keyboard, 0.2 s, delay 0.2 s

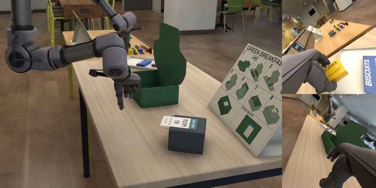R -52 440 1105, 5 98 17, 26 -17 95, 62, tips 15 8 125, 24 85 126, 5 85 126, -11 40 66, -27 37 59. L -92 460 1934, 0 100 0, 37 0 -93, 42, tips 15 -17 124, 23 -75 125, 5 -74 125, -12 -42 56, -28 -40 51. Base. Camera 1345, 0 35 94, 100 -1 0

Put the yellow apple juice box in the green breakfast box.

L> d14 r2 s33 e8 x15
